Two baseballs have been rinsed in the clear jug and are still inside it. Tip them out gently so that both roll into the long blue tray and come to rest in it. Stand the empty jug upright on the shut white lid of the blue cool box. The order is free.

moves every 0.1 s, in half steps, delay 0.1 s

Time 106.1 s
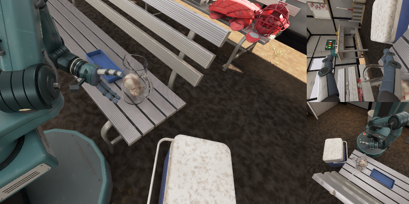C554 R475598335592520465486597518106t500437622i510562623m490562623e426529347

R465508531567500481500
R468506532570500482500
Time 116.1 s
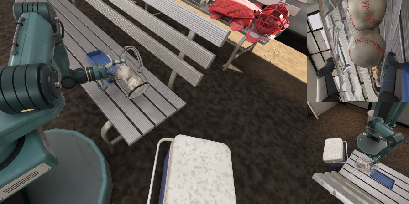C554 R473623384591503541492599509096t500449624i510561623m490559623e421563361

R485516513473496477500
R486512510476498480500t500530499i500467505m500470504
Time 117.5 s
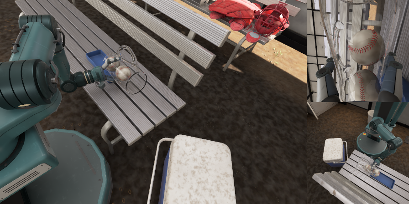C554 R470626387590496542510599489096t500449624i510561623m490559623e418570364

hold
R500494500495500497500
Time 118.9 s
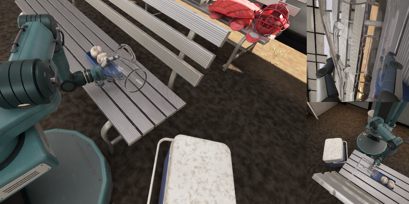C554 R470625387590496543511599487096t500449624i510561623m490559623e418569364

R518464476519506515500
R523458471524506518500
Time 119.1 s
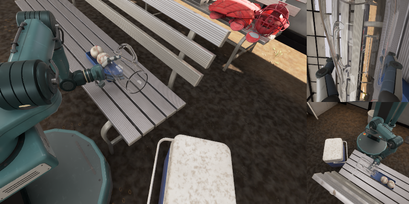C554 R472622385591498541504600494096t500449624i510561623m490558623e419565363

R527458463528508519500
R530460460529508521500
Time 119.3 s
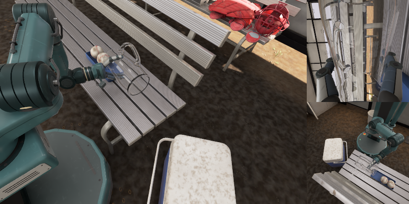C554 R475618381592502538496600505096t500449624i510561623m490558623e422559361

R532462458529510521500
R535462455530510518500
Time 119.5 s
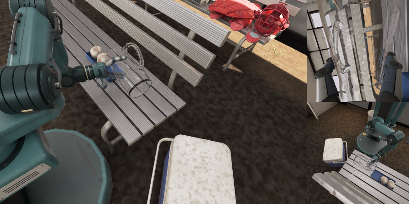C554 R479613376593507535486597519096t500449624i510561623m490558623e424553359

R536466452530510518500
R538468450530512518500
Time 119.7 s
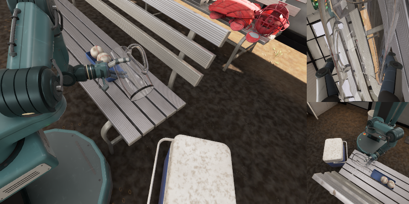C554 R482611372594509533481594528096t500449624i510561623m490558623e428548356

R539470447530512516500
R542472444530514516500
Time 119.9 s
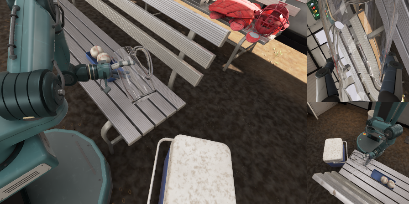C554 R486608366595512530476589540096t500449624i510561623m490558623e432544352

R544476442530514516500
R547480439531514514500
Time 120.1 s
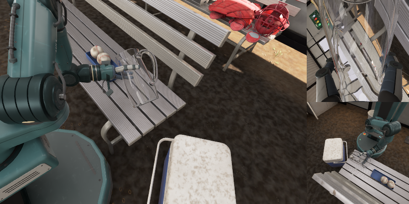C554 R492606359595516526472579554096t500449624i510561623m490558623e436540348

R548482436531514514500
R550484434530516512500
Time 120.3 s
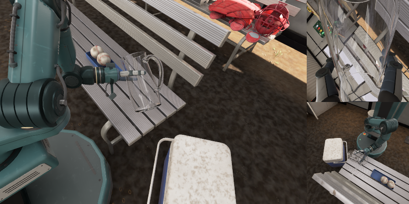C554 R496605354595518524471573562096t500448624i510560623m490558623e442537344

R551484431530516512500
R555486430530518512500
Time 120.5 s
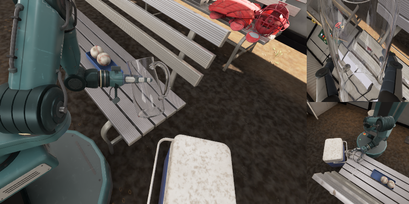C554 R502603347596520521471563572096t500448623i510560623m490558623e447535339

R558488425530518510500
R559490421531518508500
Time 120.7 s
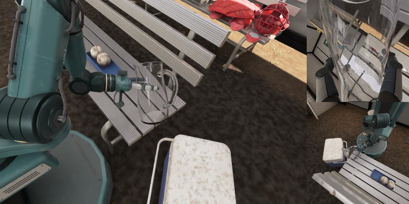C554 R508603339596522517474553581096t500448623i510560623m490558624e454533333

R563490415531520508500
R567490414531520506500
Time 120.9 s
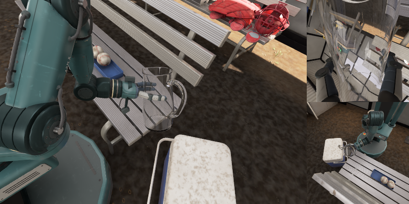C554 R515602330596523513478542588096t500448623i510560623m490557624e461531326

R568492412528522504500
R568496410526522503500
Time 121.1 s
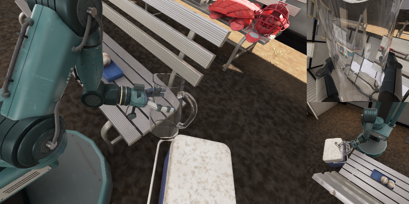C554 R522602321597524508485531594096t500447623i510559623m490557624e468530317

R568496410523520502500
R568498410519520501500e519502378
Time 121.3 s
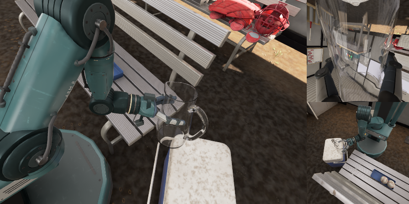C554 R530602311597525503492522597096t500447623i510559624m490557624e474530309

R568500410516520499500e501514373
R565502409515520500500
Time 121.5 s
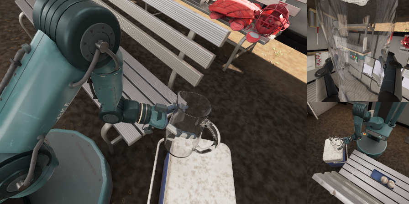C554 R539602298597525495501514599096t500447623i510559624m490556624e474532295

R567508412513520501500
R568516416512520499500
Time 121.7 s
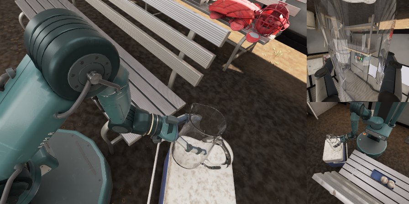C554 R546604289596526489509509599096t500446623i510558624m490556624e478533288

R564528417512520497500
R559542423512518497500m500474503
